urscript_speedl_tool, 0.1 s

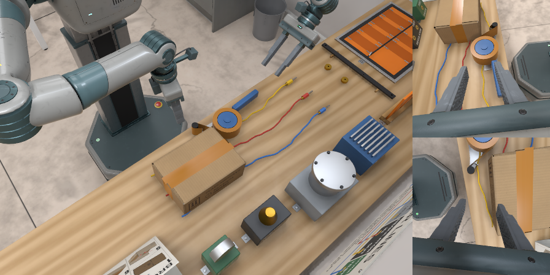R -77 820 569, 11 99 1, 37 -3 -93, 58. L 238 836 762, -56 68 -48, -65 1 76, 50. Base. Camera 1053, 1 87 50, 100 -2 0

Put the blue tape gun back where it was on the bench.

speedl(in_tool([0.269, -0.053, 0.115, 0.08, -0.24, -0.32]), a=5) # right
rq_move(139) # right
speedl(in_tool([-0.023, -0.059, -0.148, -0.02, -0.42, 0.02]), a=5) # left
rq_move(156) # left
set_base([0.000, 0.000, 0.00])
